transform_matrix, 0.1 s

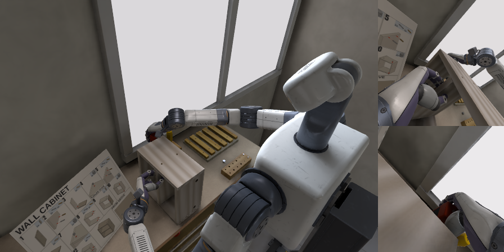R 677 16 171, 4 0 -100, 97 24 4, 61, tips 15 9 124, 21 85 126, 4 85 125, -13 86 122, -27 88 110. L 487 142 193, -1 -98 -17, -100 1 0, 17, tips 16 -32 123, 23 -63 125, 6 -63 124, -10 -40 65, -22 -39 58. Base. Camera -71 545 1031, 54 -55 -64, -69 -73 4
right matrix: -0.239 0.970 0.044 0.677 0.971 0.239 -0.005 0.016 -0.015 0.042 -0.999 0.171; gripper: 0.061; thumb: 0.015 0.009 0.124; index: 0.021 0.085 0.126; middle: 0.004 0.085 0.125; ring: -0.013 0.086 0.122; little: -0.027 0.088 0.110
left matrix: -0.003 -1.000 -0.008 0.487 -0.174 0.009 -0.985 0.142 0.985 -0.001 -0.174 0.193; gripper: 0.017; thumb: 0.016 -0.032 0.123; index: 0.023 -0.063 0.125; middle: 0.006 -0.063 0.124; ring: -0.010 -0.040 0.065; little: -0.022 -0.039 0.058
base: 0.000 0.000 0.000

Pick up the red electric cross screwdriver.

right matrix: -0.239 0.970 0.045 0.677 0.971 0.240 -0.004 0.016 -0.015 0.043 -0.999 0.160; gripper: 0.062; thumb: 0.015 0.008 0.125; ring: -0.012 0.086 0.122
left matrix: -0.003 -1.000 -0.007 0.487 -0.175 0.008 -0.984 0.139 0.984 -0.001 -0.175 0.193; gripper: 0.023; thumb: 0.015 -0.027 0.125; index: 0.023 -0.066 0.126; middle: 0.006 -0.066 0.125; ring: -0.010 -0.040 0.066; little: -0.021 -0.039 0.059
